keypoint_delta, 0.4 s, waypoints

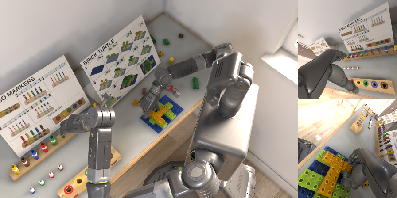R 61 1432 814, 5 100 -2, -69 3 -72, 16, tips 17 25 107, 18 67 108, 7 45 63, -10 43 56, -22 42 51. L -212 1119 556, 0 100 0, 95 0 -32, 96, tips 15 12 123, 21 -106 124, 4 -106 125, -13 -107 122, -28 -104 102. Base. Camera 1455, 3 85 53, 100 -4 0

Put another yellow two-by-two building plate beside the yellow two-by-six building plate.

R500504499489501490510500512t499510495i501488495m500499501r500499500l500500500 L500500500 B500500500
